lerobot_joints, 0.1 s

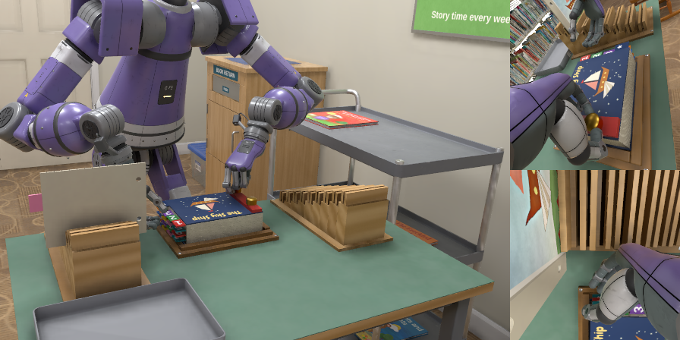R joints 7 40 6 126 50 -84 159, 392 -255 93, 66 57 -50, -38 -32 -87, 27, tips 15 26 124, 21 68 125, 4 68 125, -12 69 122. L joints 59 40 -69 121 48 -59 2, 347 5 73, -2 1 -100, -34 94 1, 11, tips 17 -29 106, 18 -65 107, 6 -44 64, -10 -42 56. Torso joints 457. Base. Camera 1275 -801 538, -70 65 -31, 67 74 4
{"right_j1.pos": 7.0, "right_j2.pos": 39.6, "right_j3.pos": 5.9, "right_j4.pos": 125.9, "right_j5.pos": 50.0, "right_j6.pos": -83.7, "right_j7.pos": 158.7, "right_grip.pos": 28, "right_thumb_x.pos": 15.3, "right_thumb_y.pos": 25.7, "right_thumb_z.pos": 124.5, "right_index_x.pos": 20.9, "right_index_y.pos": 68.0, "right_index_z.pos": 125.3, "right_middle_x.pos": 4.1, "right_middle_y.pos": 68.0, "right_middle_z.pos": 125.3, "right_ring_x.pos": -12.4, "right_ring_y.pos": 69.0, "right_ring_z.pos": 121.7, "left_j1.pos": 59.4, "left_j2.pos": 40.3, "left_j3.pos": -69.0, "left_j4.pos": 121.4, "left_j5.pos": 47.8, "left_j6.pos": -58.5, "left_j7.pos": 1.5, "left_grip.pos": 11, "left_thumb_x.pos": 17.5, "left_thumb_y.pos": -28.6, "left_thumb_z.pos": 106.2, "left_index_x.pos": 17.6, "left_index_y.pos": -64.7, "left_index_z.pos": 107.0, "left_middle_x.pos": 6.4, "left_middle_y.pos": -43.7, "left_middle_z.pos": 63.9, "left_ring_x.pos": -10.2, "left_ring_y.pos": -42.1, "left_ring_z.pos": 56.2, "t1.pos": 456.6, "forward.pos": 0.0, "left.pos": 0.0, "turn_left.pos": 0.0}

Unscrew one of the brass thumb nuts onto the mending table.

{"right_j1.pos": 7.1, "right_j2.pos": 39.5, "right_j3.pos": 5.8, "right_j4.pos": 125.8, "right_j5.pos": 49.9, "right_j6.pos": -83.8, "right_j7.pos": 158.7, "right_grip.pos": 29, "right_thumb_x.pos": 15.2, "right_thumb_y.pos": 25.6, "right_thumb_z.pos": 124.5, "right_index_x.pos": 20.9, "right_index_y.pos": 68.7, "right_index_z.pos": 124.9, "right_middle_x.pos": 4.1, "right_middle_y.pos": 68.2, "right_middle_z.pos": 125.4, "right_ring_x.pos": -12.4, "right_ring_y.pos": 68.9, "right_ring_z.pos": 121.7, "left_j1.pos": 47.8, "left_j2.pos": 35.2, "left_j3.pos": -64.0, "left_j4.pos": 127.8, "left_j5.pos": 18.8, "left_j6.pos": -72.9, "left_j7.pos": 33.6, "left_grip.pos": 0, "left_thumb_x.pos": 17.9, "left_thumb_y.pos": -34.9, "left_thumb_z.pos": 103.6, "left_index_x.pos": 18.6, "left_index_y.pos": -56.8, "left_index_z.pos": 104.1, "left_middle_x.pos": 6.4, "left_middle_y.pos": -44.7, "left_middle_z.pos": 63.2, "left_ring_x.pos": -10.2, "left_ring_y.pos": -42.2, "left_ring_z.pos": 55.9, "t1.pos": 456.7, "forward.pos": 0.0, "left.pos": 0.1, "turn_left.pos": 0.0}
